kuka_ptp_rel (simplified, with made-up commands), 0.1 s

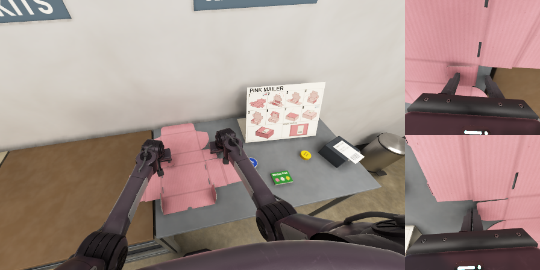R joints 19 1 -6 63 -2 -66 8, 601 -199 18, 27 -1 -96, 0 100 -1, 2. L joints 23 -3 -19 59 1 -66 19, 600 96 23, 28 0 -96, 0 100 0, 59. Torso joints 915. Base. Head -12 50. Camera 130 -16 771, 62 -13 -77, -20 -98 0

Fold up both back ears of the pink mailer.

R: PTP_REL {A1 -0.22, A2 -0.22, A3 -0.62, A4 2.18, A5 0.38, A6 -1.98, A7 0.30}
R: GRIP(6.8)
L: GRIP(60.4)
